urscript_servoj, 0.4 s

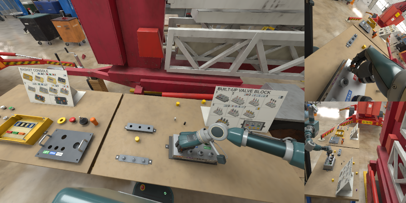R joints 80 65 -115 121 110 -38 -65, 325 -114 106, -4 7 -100, -16 98 8, 1, tips 16 37 124, 24 57 126, 6 50 125, -10 43 56, -22 42 51. Torso joints 828. Base. Camera 129 10 696, 64 13 -76, 19 -98 0
servoj([1.3906, 1.1420, -2.0034, 2.1143, 1.9124, -0.6608, -1.1352])
rq_move(251)
set_thumb([0.016, 0.037, 0.124])
set_index([0.024, 0.057, 0.126])
set_middle([0.006, 0.050, 0.125])
set_ring([-0.010, 0.043, 0.056])
set_little([-0.022, 0.042, 0.051])
set_torso([0.828])
set_base([0.000, 0.000, 0.0000])

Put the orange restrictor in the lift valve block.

servoj([1.3942, 1.1450, -2.0017, 2.1199, 1.9107, -0.6639, -1.1297])
rq_move(230)
set_thumb([0.015, 0.032, 0.124])
set_index([0.024, 0.061, 0.125])
set_middle([0.006, 0.056, 0.124])
set_little([-0.021, 0.042, 0.051])
set_base([0.000, 0.000, 0.0003])
